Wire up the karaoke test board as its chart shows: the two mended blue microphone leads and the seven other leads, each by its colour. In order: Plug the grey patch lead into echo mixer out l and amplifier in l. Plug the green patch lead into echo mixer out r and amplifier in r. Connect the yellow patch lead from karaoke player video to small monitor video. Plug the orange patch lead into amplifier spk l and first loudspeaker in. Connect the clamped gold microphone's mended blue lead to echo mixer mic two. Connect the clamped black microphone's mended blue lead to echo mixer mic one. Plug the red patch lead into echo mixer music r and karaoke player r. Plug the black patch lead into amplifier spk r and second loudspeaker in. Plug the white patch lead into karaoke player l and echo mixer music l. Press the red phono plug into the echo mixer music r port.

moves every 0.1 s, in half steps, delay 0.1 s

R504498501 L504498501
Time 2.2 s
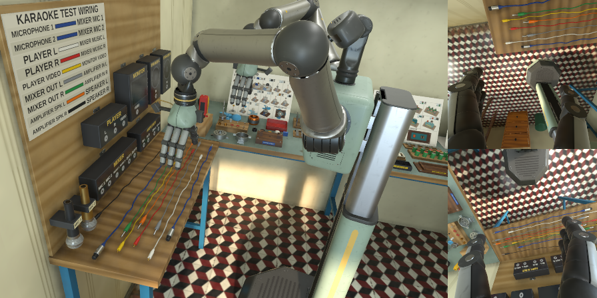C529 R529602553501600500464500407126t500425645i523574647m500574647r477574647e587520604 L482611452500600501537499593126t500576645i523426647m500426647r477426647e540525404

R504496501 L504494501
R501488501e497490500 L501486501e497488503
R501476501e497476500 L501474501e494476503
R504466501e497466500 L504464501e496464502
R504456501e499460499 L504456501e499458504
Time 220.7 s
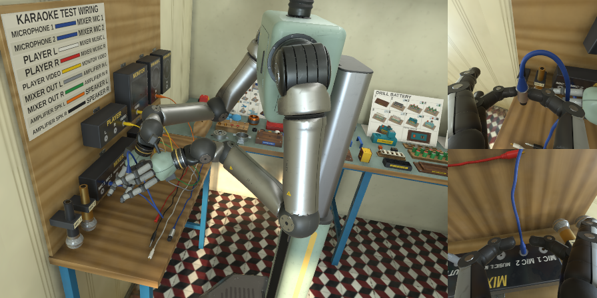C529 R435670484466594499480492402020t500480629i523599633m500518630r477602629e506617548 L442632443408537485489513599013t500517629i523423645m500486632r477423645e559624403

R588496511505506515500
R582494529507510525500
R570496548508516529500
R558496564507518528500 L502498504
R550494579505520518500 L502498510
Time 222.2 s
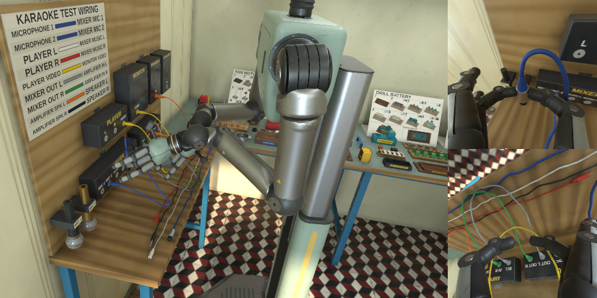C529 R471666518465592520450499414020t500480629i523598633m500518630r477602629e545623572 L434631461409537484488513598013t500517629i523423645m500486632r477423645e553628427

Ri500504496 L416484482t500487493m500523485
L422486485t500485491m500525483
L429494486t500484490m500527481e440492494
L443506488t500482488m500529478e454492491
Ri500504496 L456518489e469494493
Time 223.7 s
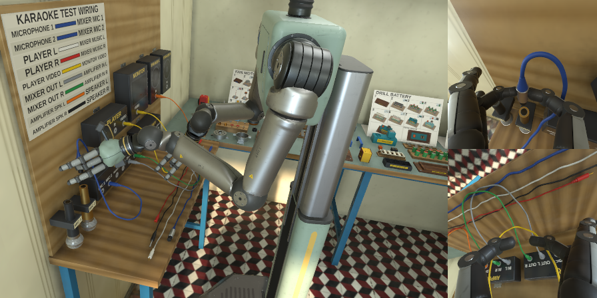C529 R471666518465591520450500414020t500480629i523597634m500518630r477602629e545623573 L402632455408537485489513599012t500517629i523424646m500486631r477424646e530626427

hold
Ri500504496 Lt500491496r500499499
hold
Ri500504497
Ri500503498 L504504498
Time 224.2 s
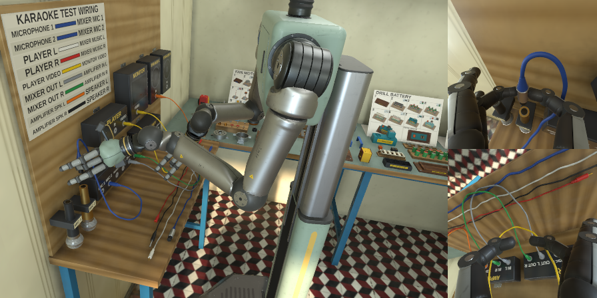C529 R471666517465591520450500414020t500480629i523599632m500518630r477602629e545623573 L402632455408537485489513599012t500517629i523423646m500486632r477423645e530626427

Ri500503497 L507514498
L508524497503498500500
Ri500502498 L510530498504498501500
L508530500504498501500
L504528498504498501500
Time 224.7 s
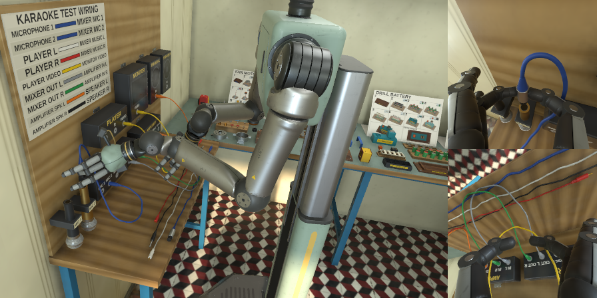C529 R471666517465591520450500414020t500480629i523600631m500518630r477602629e545623573 L403637455409537485488511599012t500517629i523423646m500486632r477423645e533627426

L501522499
L500516497
L499512499
L499508499
L499508499
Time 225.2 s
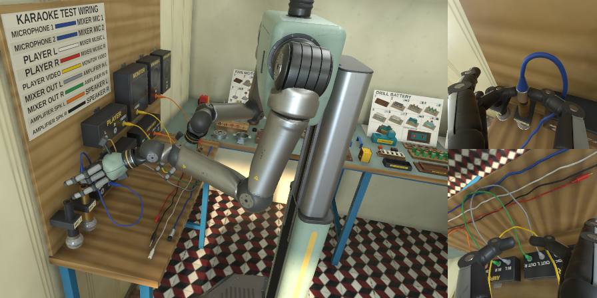C529 R471666517465591520450500414020t500480629i523601630m500518630r477602629e545623573 L403644455409537484487510599012t500517629i523423646m500486632r477423645e534627427

L500508500
L501506499
hold
hold
L503504500e496500496
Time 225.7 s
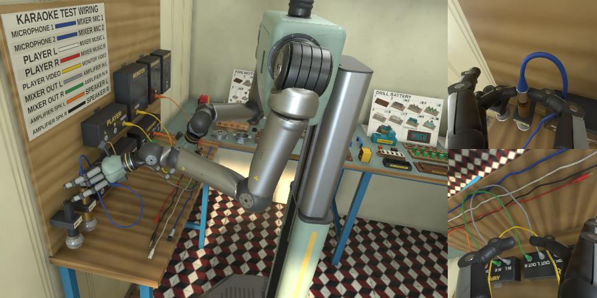C529 R471666517465591520450500414020t500480629i523601630m500518630r477602629e545623573 L403646455408537485487509599012t500517629i523423646m500487632r477423645e534627427

L503510500e496500496
L504512498e499500499
L504514498t500490495m500517490
L504516498t500488493m500520487
L504516498t500486492m500523485
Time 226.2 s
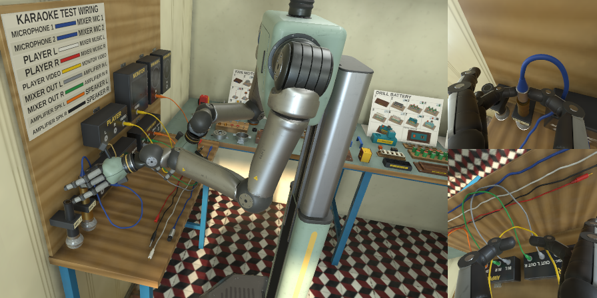C529 R471666517465591520450500414020t500480629i523601630m500518630r477602629e545623572 L403648455408537485487509599012t500517629i523423646m500486631r477423645e533627426

L504520498t500485491m500525483
L506522497t500483490m500527481
L506522497500500497500t500482489m500529479
hold
hold
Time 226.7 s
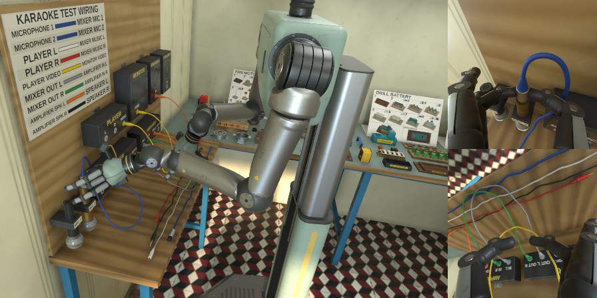C529 R471666518465591520450500414020t500480629i523601630m500518630r477602629e545623572 L403648455408536485487509599012t500516628i523423646m500487631r477423645e533627426

L506516497m500529479
L506510497
L506504497
R501498499 L506500497
L504494498
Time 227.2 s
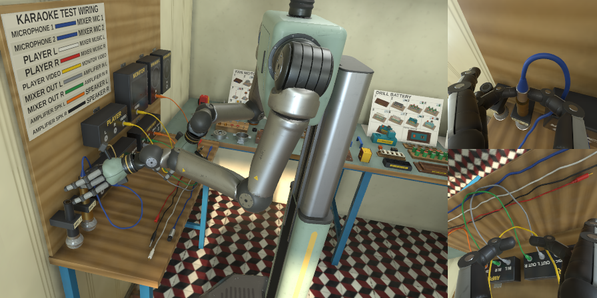C529 R471666517465592520450500414020t500480629i523601630m500518630r477602629e545623572 L403648455408537485487509599012t500516628i523423646m500487631r477423645e533627426

L504490498
hold
hold
hold
hold
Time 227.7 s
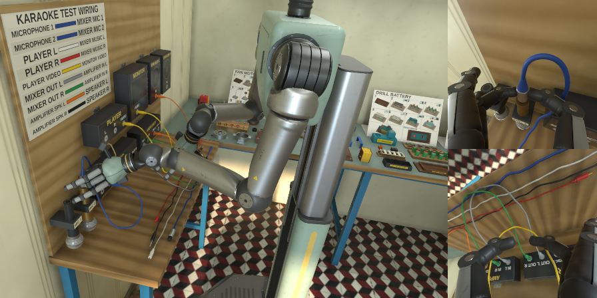C529 R471666517465592520450500414020t500480629i523601630m500518630r477602629e545623572 L403647455409537485487509599011t500516629i523423646m500487631r477423645e534627427

L504500498
L504506498
L504512498
L506516497
L506518497
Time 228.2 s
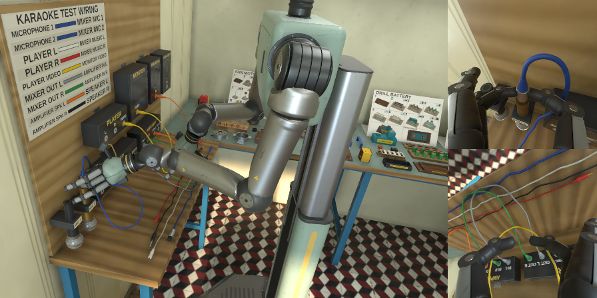C529 R471666517465591520450500414020t500480629i523601630m500518630r477602629e545623572 L403648455408537485487509599011t500516629i523423646m500487631r477423645e534627427

L506522497
L510522495
L511522494
L507522495
L504522496
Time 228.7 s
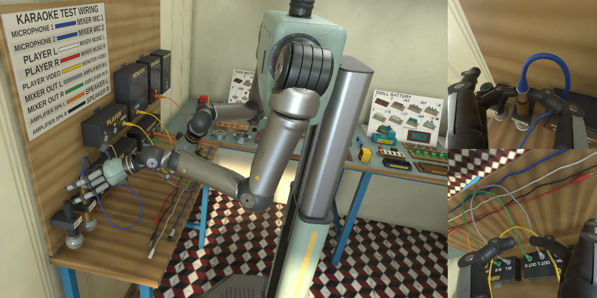C529 R471666518465591520450500414020t500480629i523601630m500518630r477602629e545623572 L403648455408536485487508599012t500516629i523423646m500487631r477423645e534627427

L503522497
L500522497
L503522497
L507520495
hold
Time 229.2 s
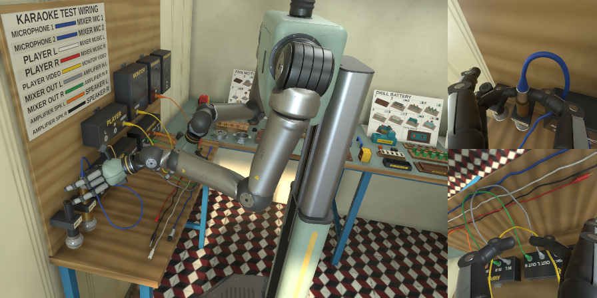C529 R471666517465591520450500414020t500480629i523601630m500518630r477602629e545623572 L402649455408536485487509599011t500516628i523423646m500487631r477423645e533627427

hold
L508512497e498500493
L506508497
L506504497
L506498497
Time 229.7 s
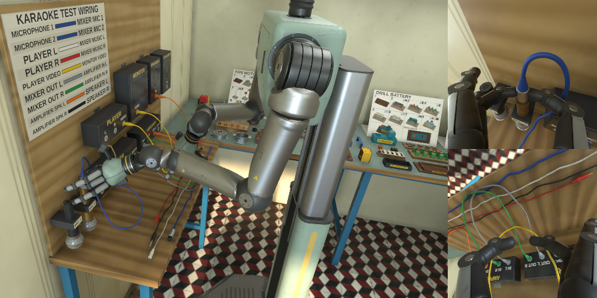C529 R471666517465591520450500414020t500480629i523601630m500518630r477602629e545623572 L403649455408537485487509599011t500516628i523423646m500487631r477423645e533627426

L504494498
L504490498
hold
L504494498
hold
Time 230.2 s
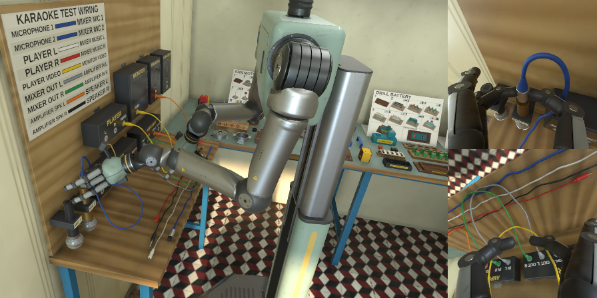C529 R471666517465592520450500414020t500480629i523601630m500518630r477602629e545623572 L403648455409537485487509599011t500516629i523423646m500487631r477423645e533627426

hold
hold
Li500499499
L503498500t500488492i500493496m500521486r500493497
Lt500498498i500486492m500505495r500483491
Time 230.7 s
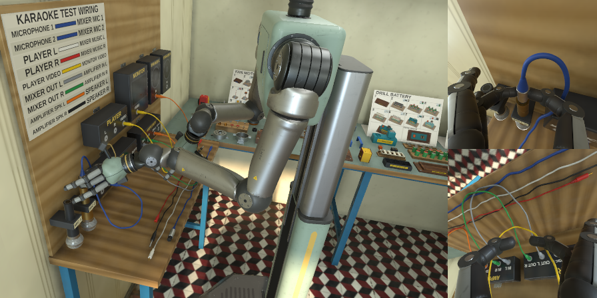C529 R471666517465592520450500414020t500480629i523601630m500518630r477602629e545623572 L403648455408537485487509599011t500516629i523423645m500487631r477422645e533627426

Lt500507501i500478486m500493499r500481489
Lt500508501m500491499r500484489
Lt500507501i500488491m500491500r500489492
Lt500504500m500495501
Li500497498m500499501
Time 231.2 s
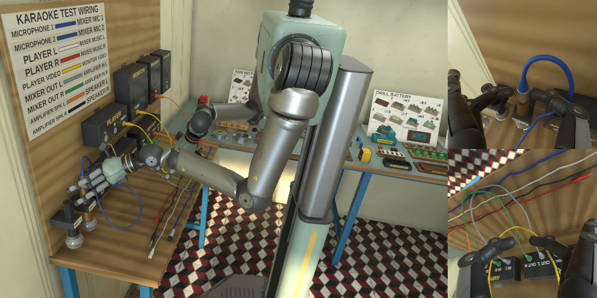C529 R471666517465591520450500414020t500480629i523601630m500518630r477602629e545623572 L403647455408537485487509599027t500523629i523400631m500478630r477399631e533627426

Lr500499499
hold
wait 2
L501498499r500498498
L500494497
L498488496t500499500
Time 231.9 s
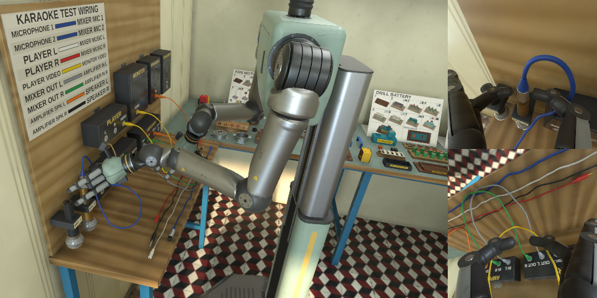C529 R471666517465591520450500414020t500480629i523601630m500518630r477602629e545623572 L403647455409537485487509599029t500525629i523397629m500478631r477399630e533627426

L498486496
L500488494
L501492496
hold
hold
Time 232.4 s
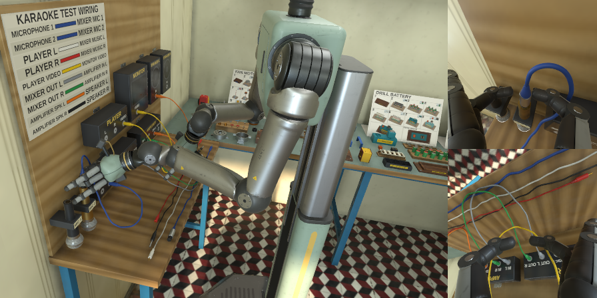C529 R471666517465591520450500414020t500480629i523601630m500518630r477602629e545623572 L402645454409537485487509599028t500524629i523397629m500478631r477399631e533627426

Lt500497500m500504500r500498498
Lt500495500m500505500
Lm500505500
Lt500501500m500505500r500498498
Lm500505500
Lm500505500
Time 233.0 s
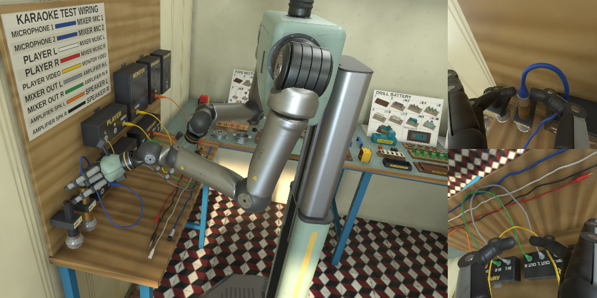C529 R471666517465591520450500414020t500480629i523601630m500518630r477602629e545623572 L402645454409537485487509599019t500521629i523397629m500483631r477400631e533627426

Lm500505500
Lm500505500
Lm500503500
Lt500491497i500502501m500511494r500499499
Lt500483492i500504504m500520485r500502501
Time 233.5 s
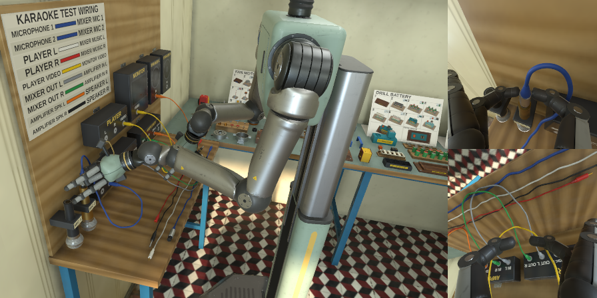C529 R471666517465591520450500414020t500480629i523601630m500518630r477602629e545623572 L402645454409537485487509599016t500523629i523397629m500489631r477400631e533627426

Lt500478488i500506505m500527478r500505504
L503500500i500506505r500506505
L504502498i500506505m500526480r500504503
L504506498t500482490i500506505r500503502
L506508497i500507505m500527480r500503502
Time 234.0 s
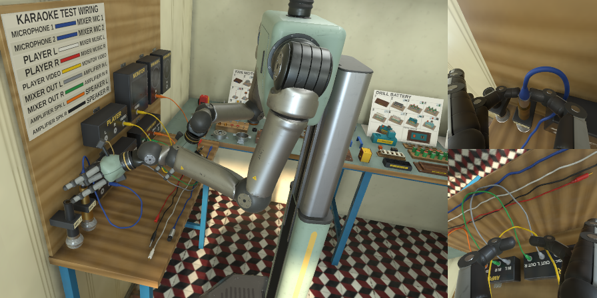C529 R471666517465591520450500414020t500480629i523601630m500518630r477602629e545623572 L402645454408537485487509599010t500518628i523405635m500490630r477408638e533627426

L506512497
L503516497t500481490r500503502
L503518497i500503502
L506520497
L506522497
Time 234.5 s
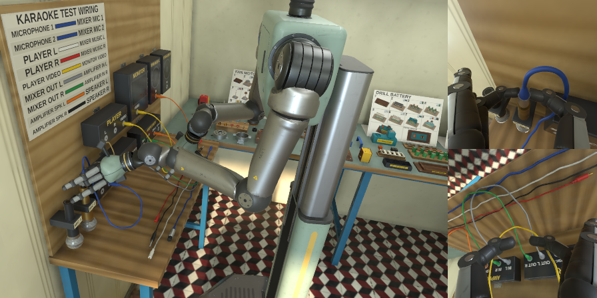C529 R471666518465591520450500414020t500480629i523601630m500518630r477602629e545623572 L402645454408536485487509599010t500518628i523412640m500490630r477412641e533627426

hold
hold
hold
Lt500483490m500527479
hold
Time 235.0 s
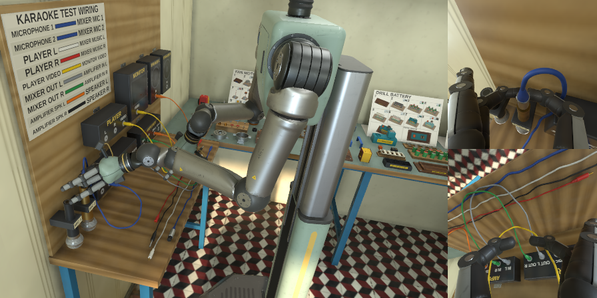C529 R470666518465592520450500414020t500480629i523601630m500518630r477602629e545623572 L400647454408537485487509599004t500515627i523413641m500493630r477412641e532627426

Lt500483490m500523481
hold
Lt500483489m500523480
Lt500482488m500525478
hold
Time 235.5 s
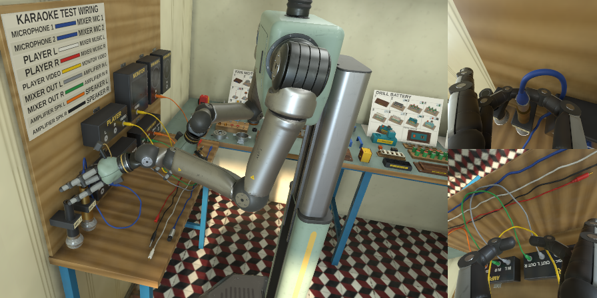C529 R470666518465592520450500414020t500480629i523601630m500518630r477602629e545623573 L400647454408537484487509599000t500511628i523413641m500499630r477412641e532627427

L518504498
L514502499t500481487m500526476
L511498500
L508494500i500499499
Lt500486490i500497498m500519482r500498498
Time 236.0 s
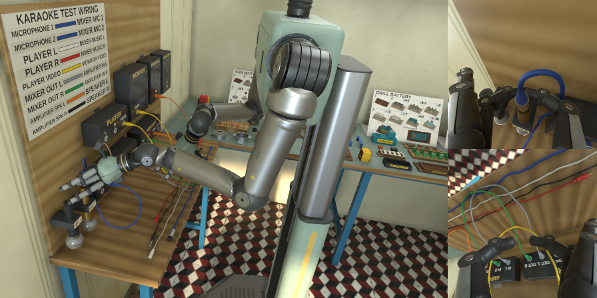C529 R471666517465592520450500414020t500480629i523601630m500518630r477602629e545623573 L400647454409537484487509599000t500510629i523413641m500499631r477412641e532626427

L508496500t500500498i500492494m500500494r500493495
Lt500511500i500490493m500482499r500488491
Lt500513501i500491493m500479500r500487490
Lt500513501i500491493m500481500
Lt500509500i500496496m500490500
